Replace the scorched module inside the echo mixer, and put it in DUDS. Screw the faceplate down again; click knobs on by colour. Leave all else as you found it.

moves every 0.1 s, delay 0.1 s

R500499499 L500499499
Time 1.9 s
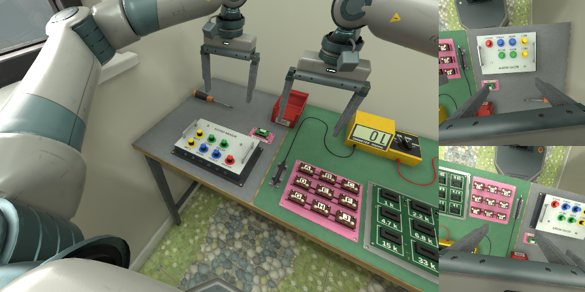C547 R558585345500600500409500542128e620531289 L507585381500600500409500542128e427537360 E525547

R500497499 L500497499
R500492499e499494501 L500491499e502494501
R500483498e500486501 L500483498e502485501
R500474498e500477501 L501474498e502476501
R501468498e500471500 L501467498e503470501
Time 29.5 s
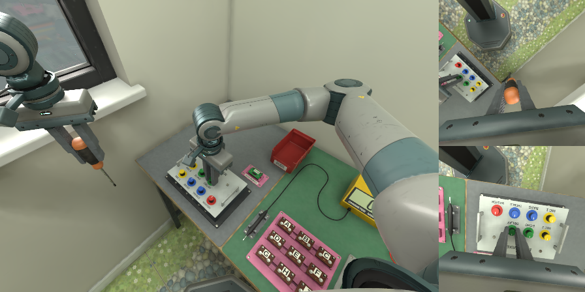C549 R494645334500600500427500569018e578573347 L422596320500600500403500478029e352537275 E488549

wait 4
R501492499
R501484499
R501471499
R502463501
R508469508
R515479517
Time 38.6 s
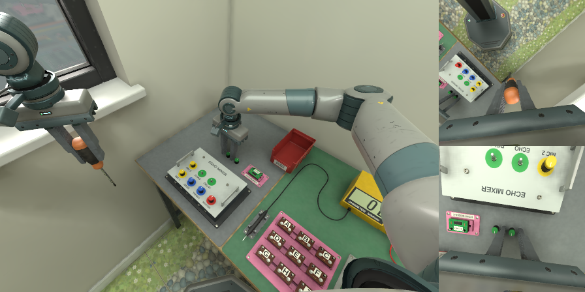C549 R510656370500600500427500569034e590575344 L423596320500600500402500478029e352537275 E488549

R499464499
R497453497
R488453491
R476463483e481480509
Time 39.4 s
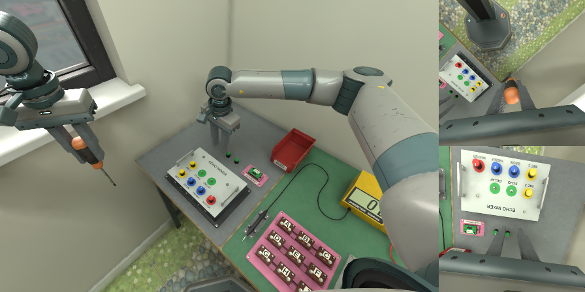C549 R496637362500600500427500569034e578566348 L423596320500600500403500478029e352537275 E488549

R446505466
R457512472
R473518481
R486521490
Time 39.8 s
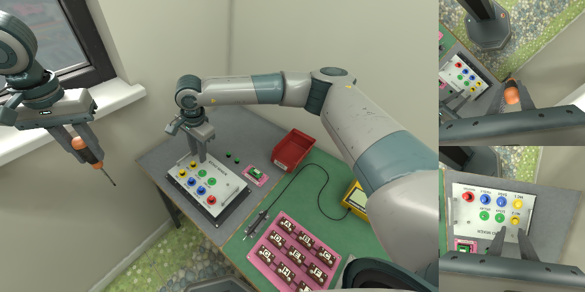C549 R479640352501600500427500569034e563569350 L423596320500600500403500478029e352537275 E488549

R495516496
hold
hold
hold
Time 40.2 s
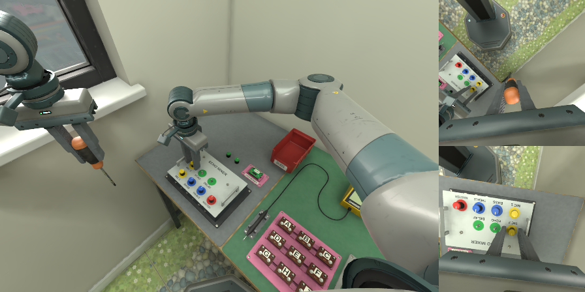C549 R477645350500600500427500569034e561572349 L423596320500600500402500478029e352537275 E488549

R501499499500500500466
hold
hold
hold
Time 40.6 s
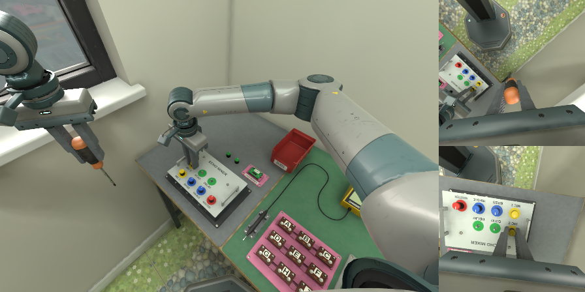C549 R477645350500600500427500569018e561572349 L423596320500600500403500478029e352537275 E488549

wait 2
R501498500
R501492500
R501483500
R502471500
R503463501
R509469506
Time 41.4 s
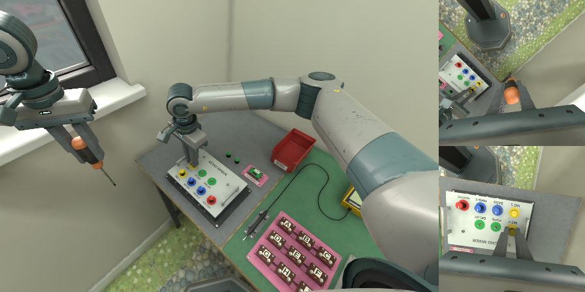C549 R477639350500600500427500569018e562568350 L423596320500600500402500478029e352537275 E488549

R516479515
R527492528
R537500539
R544505546
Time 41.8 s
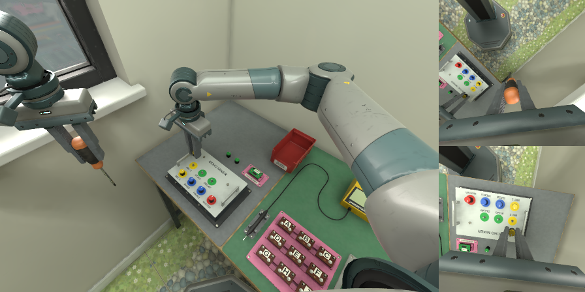C549 R482633356500600500427500569018e568564350 L423596320500600500403500478029e352537275 E488549

R546508548
R544513545
R538519540
R527532529
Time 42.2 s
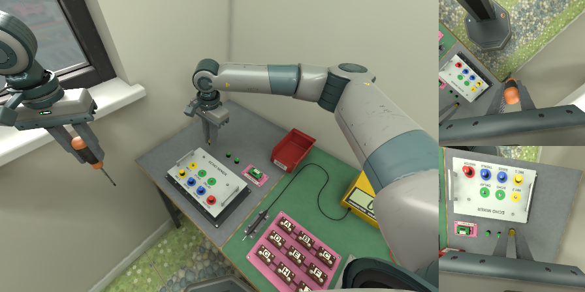C549 R496636371500600500427500569018e578565348 L423596320500600500402500478029e352537275 E488549

R517542518
R509544508
R504537503
R502528500
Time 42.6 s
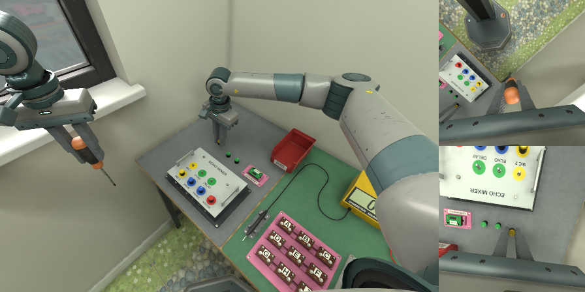C549 R501649378501600500427501569018e580572347 L423596320500600500403500478029e352537274 E488549

R501520499
R501512499
R500505499
hold
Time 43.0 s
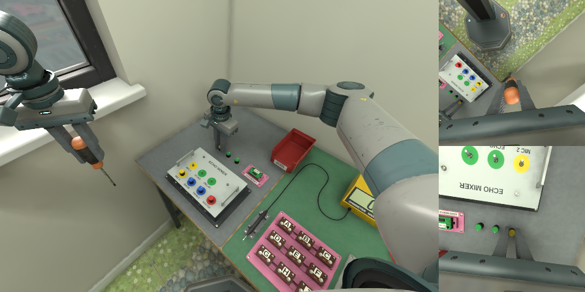C549 R502656378500600500427500569018e580575346 L423596320500600500403500478029e352537275 E488549

hold
hold
R501499499500500500516
hold
hold
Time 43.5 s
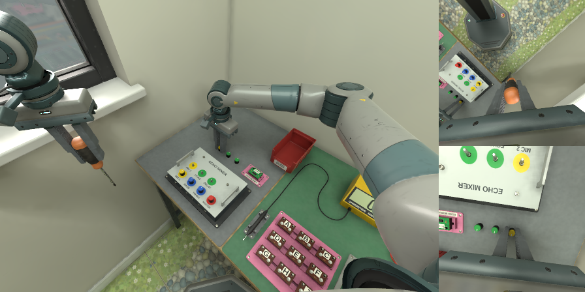C549 R501656378500600500427500569034e580575346 L423596320500600500403500478029e352537275 E488549

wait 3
R500495499
R500487499
R500473498
R500457497
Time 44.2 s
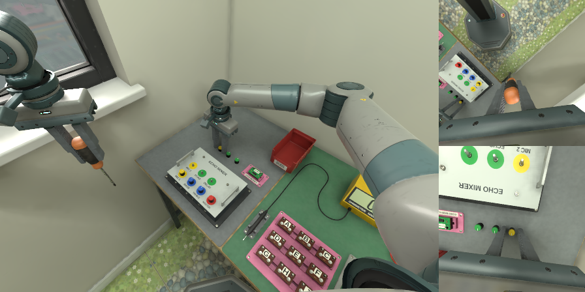C549 R501654378501600500427500569034e580574347 L423596320500600500402500478029e352537274 E488549

R500451490
R499457478
R497470462
R494484446
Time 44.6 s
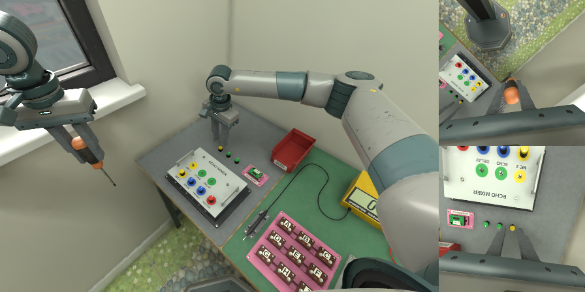C549 R501640374500600501427500569034e582567347 L423596320500600500402500478029e352537275 E488549

R493492435e505500499
R492497429e499501500
R492499426
R492499425
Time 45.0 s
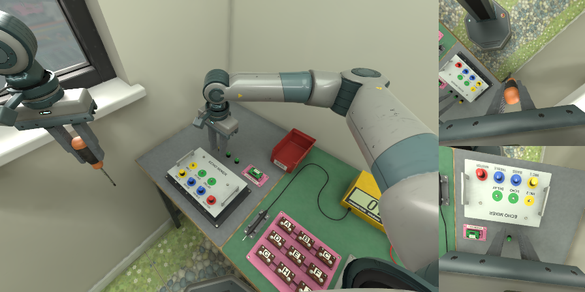C549 R499637354500600501427500569034e583567347 L423596320500600500403500478029e352537275 E488549

R492500425
R492500426
R493503432
R494509442
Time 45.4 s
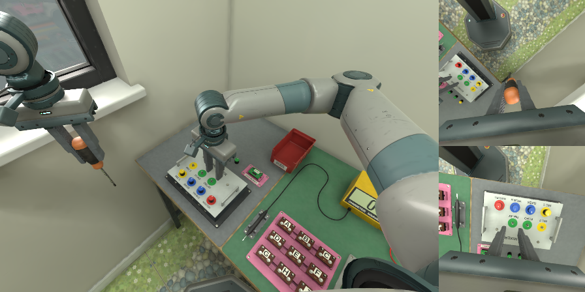C549 R496637330500600501427500569034e577570348 L423596320500600500403500478029e352537275 E488549

R496516457
R498521474
R500519487
hold
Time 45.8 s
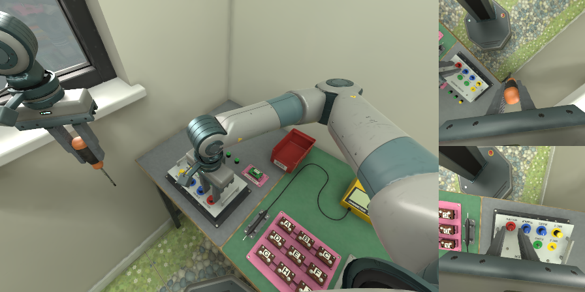C549 R494643317501600501427500569034e573576347 L423596320500600500403500478029e352537275 E488549

hold
hold
hold
R500500499500500501466
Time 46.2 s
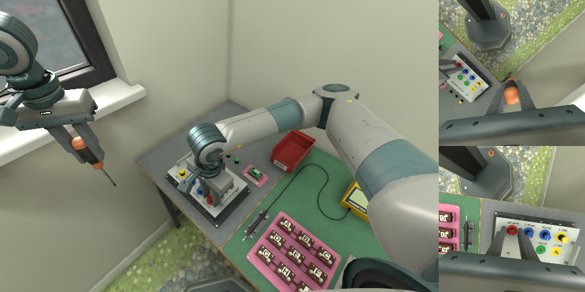C549 R494645316501600500427500569034e573577347 L423596320500600500403500478029e352537275 E488549

hold
hold
R501499499
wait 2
R501495499
R501488499
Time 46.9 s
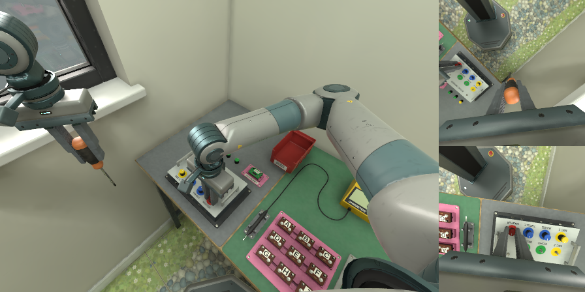C549 R494645316500600500427500569018e573577347 L423596320500600500403500478029e352537275 E488549

R501476500
R501465501
R504466507
R509475518
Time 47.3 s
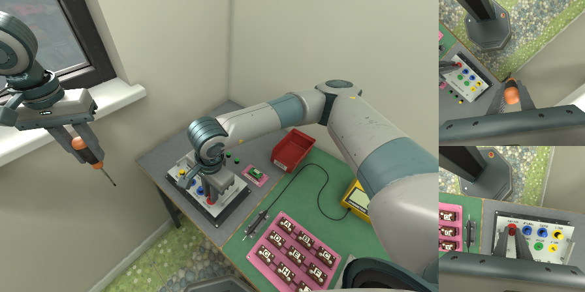C549 R494637317499600500427499569018e573571348 L423596320500600500402500478029e352537275 E488549

R517488533
R524498548
R528503559
R531506564e540493490
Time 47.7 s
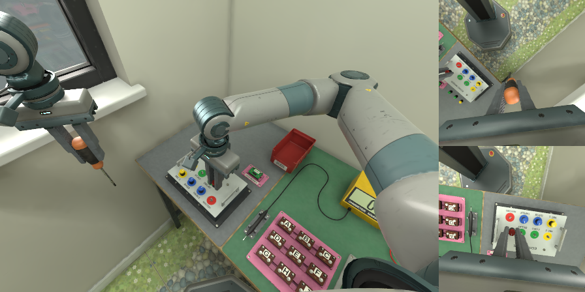C549 R499633328500600500427500569018e584568347 L423596320500600500403500478029e352537275 E488549

R530509564e534493491
R529512561e527496492
R524522551e518505493
R517535536e511517493
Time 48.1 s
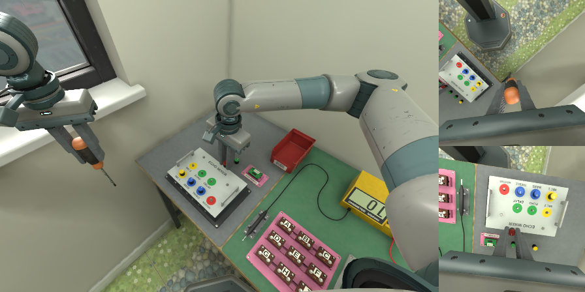C549 R508637349500600499427500569018e594566344 L423596320500600500402500478029e351537275 E488549

R511543521
R506543509
R502536503
R501527499
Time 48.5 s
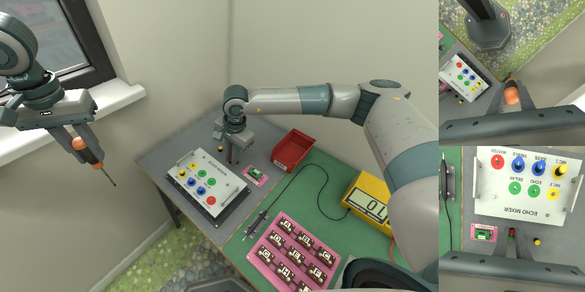C549 R512650356500600500427500569018e595574342 L423596320500600500402500478029e351537275 E488549

R500518499
hold
R500504499
hold
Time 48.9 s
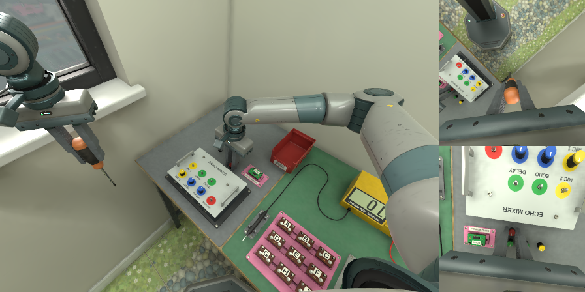C549 R512656356500600500427500569018e595576342 L423596320500600500402500478029e352537275 E488549

hold
hold
R500499499500500500516
hold
hold
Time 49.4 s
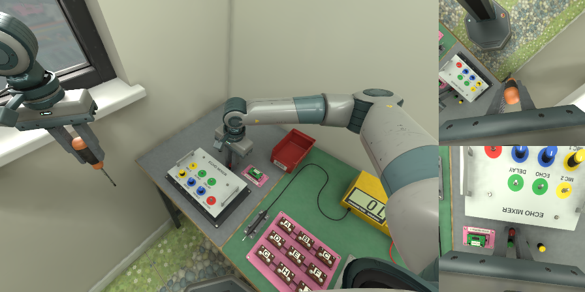C549 R512656356500600500427500569032e595577342 L423596320500600500403500478029e352537275 E488549

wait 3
R501498499
R501493499
R501484499
R500469499
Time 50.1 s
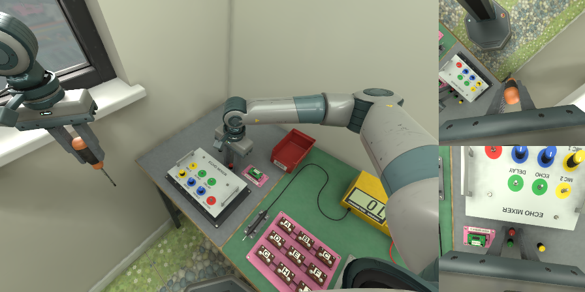C549 R512655356500600500427500569034e595576342 L423596320500600500403500478029e352537275 E488549

R499457498
R495454493
R488460484
R478473472
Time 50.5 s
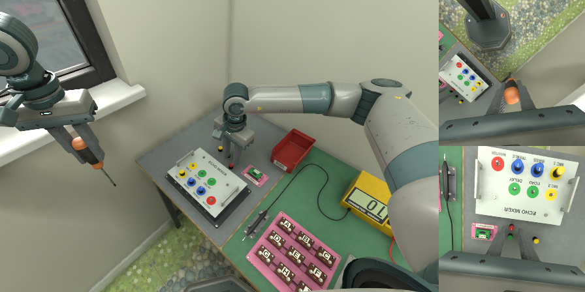C549 R510642354500600500427499569034e595569343 L423596320500600500403500478029e351537275 E488549

R469484462
R463493454
R459497450
R459499449e451505510
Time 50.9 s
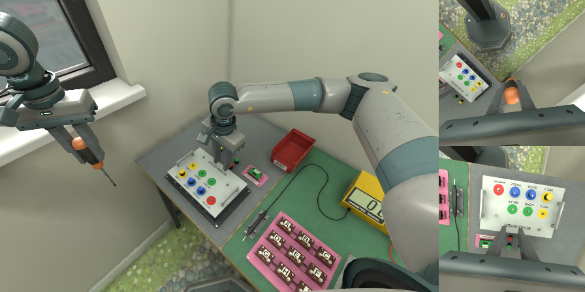C549 R499638341500600501427500569034e584569346 L423596320500600500403500478029e352537275 E488549

R460500450
R467506458
R474514468
R485520480
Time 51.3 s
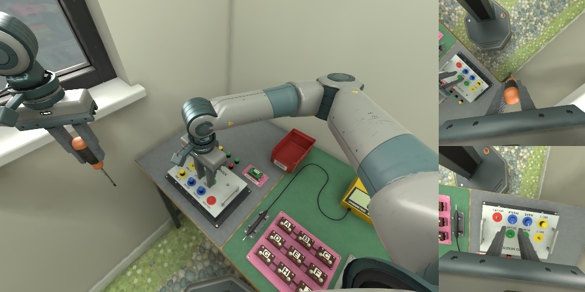C549 R488639327500600500427500569034e570572349 L423596320500600500403500478029e352537275 E488549

R493520489
R498514495
hold
hold
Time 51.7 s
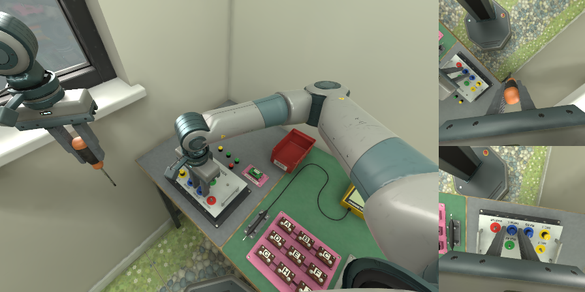C549 R486645325500600500427500569034e567576348 L423596320500600500403500478029e352537275 E488549

hold
R501499500500500500466
hold
hold
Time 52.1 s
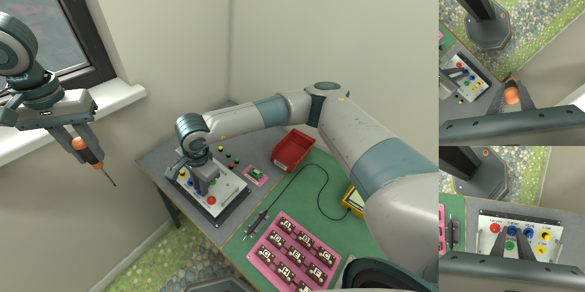C549 R486645325500600500427500569018e567576348 L423596320500600500402500478029e352537275 E488549

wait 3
R501498499
R501491499
R501482499
R502469500
R503463502
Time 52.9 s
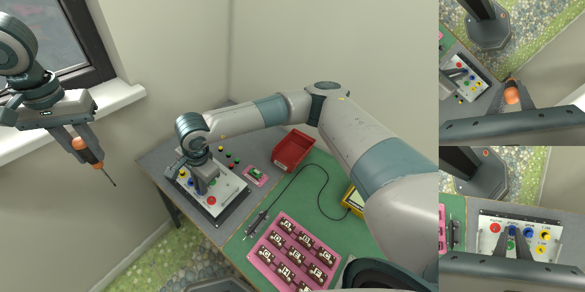C549 R486642325500600500427500569018e567573348 L423596320500600499403500478029e352537275 E488549

R508470512
R513481525
R520493541
R526501553
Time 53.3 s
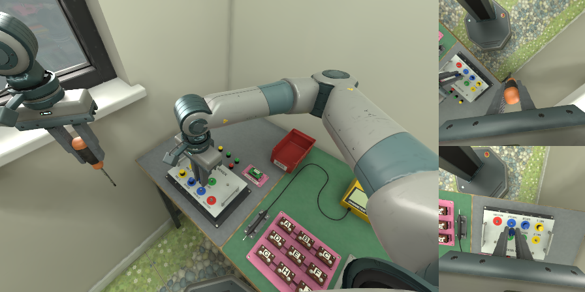C549 R488633330500600500427500569018e572568349 L423596320500600500403500478029e352537275 E488549

R531505562
R532507565501500500500
R531511562
R528516556
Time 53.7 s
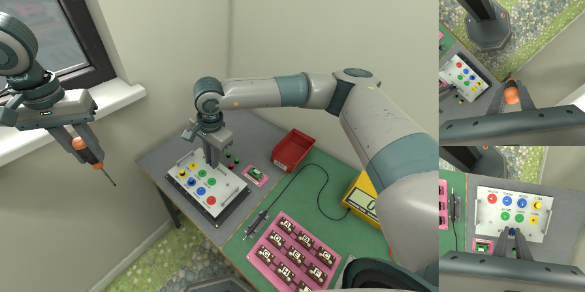C549 R497635349500600499427500569018e583567347 L423596320500600500402500478029e352537275 E488549

R521529542
R515541528
R508544514
R504540505
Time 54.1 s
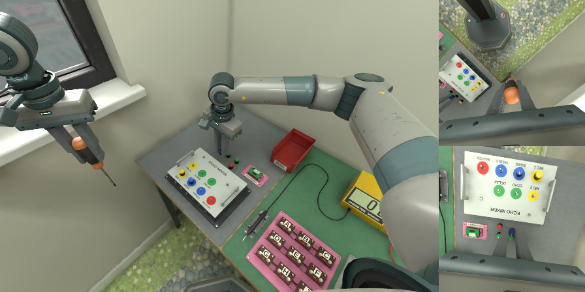C549 R503645363500600500427500569018e586572345 L423596320500600500403500478029e351537275 E488549

R501531501
R500523499
R500514499
hold
